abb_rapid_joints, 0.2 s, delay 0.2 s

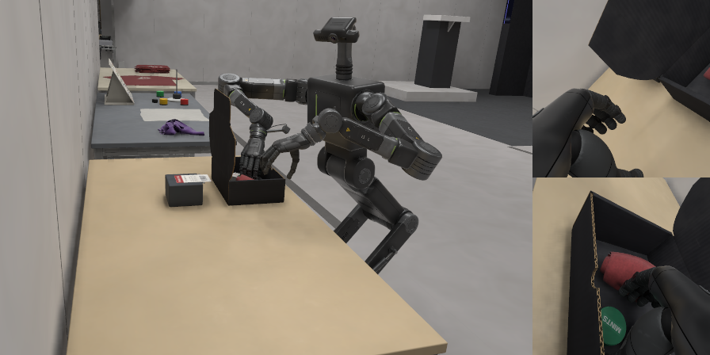R joints 97 32 -108 123 47 -51 63, 405 4 41, 2 3 -100, 69 72 4, 78, tips 15 1 125, 21 93 126, 4 93 125, -12 94 122, -28 95 107. L joints 46 67 -28 114 75 -62 6, 500 288 152, 18 -10 -98, -85 49 -21, 60, tips 15 -9 124, 21 -85 126, 4 -84 125, -12 -85 121, -27 -86 110. Torso joints 233. Base. Camera 1296 1472 594, -51 -80 -31, -85 52 5
T_ROB_R: MoveAbsJ [97.4,31.9,-107.7,122.8,46.8,-51.1,62.5], vmax, fine, tool0;
T_ROB_R: g_MoveTo 77.6;
T_ROB_R: Set_thumb [14.8,0.5,124.6];
T_ROB_R: Set_index [21.2,92.8,125.8];
T_ROB_R: Set_middle [4.0,93.4,125.5];
T_ROB_R: Set_ring [-12.5,93.8,122.0];
T_ROB_R: Set_little [-27.8,94.8,106.8];
T_ROB_L: MoveAbsJ [46.4,67.0,-27.6,114.5,74.9,-62.0,6.1], vmax, fine, tool0;
T_ROB_L: g_MoveTo 60.2;
T_ROB_L: Set_thumb [14.9,-9.1,124.4];
T_ROB_L: Set_index [21.1,-84.5,125.6];
T_ROB_L: Set_middle [4.1,-84.1,125.3];
T_ROB_L: Set_ring [-12.2,-84.5,121.4];
T_ROB_L: Set_little [-27.3,-86.4,109.6];
Set_torso [233.4];
Set_base [0.0,0.0,0.0];

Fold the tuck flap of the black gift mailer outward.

T_ROB_R: MoveAbsJ [107.0,33.0,-103.1,124.7,61.1,-53.5,58.3], vmax, fine, tool0;
T_ROB_R: g_MoveTo 77.4;
T_ROB_R: Set_thumb [14.7,0.6,124.6];
T_ROB_R: Set_index [21.2,93.0,125.8];
T_ROB_R: Set_middle [4.0,93.7,125.5];
T_ROB_R: Set_ring [-12.4,94.0,122.0];
T_ROB_R: Set_little [-27.8,95.5,106.7];
T_ROB_L: g_MoveTo 60.0;
T_ROB_L: Set_thumb [15.1,-8.6,124.4];
T_ROB_L: Set_index [21.2,-84.6,125.8];
T_ROB_L: Set_little [-27.2,-86.4,109.6];
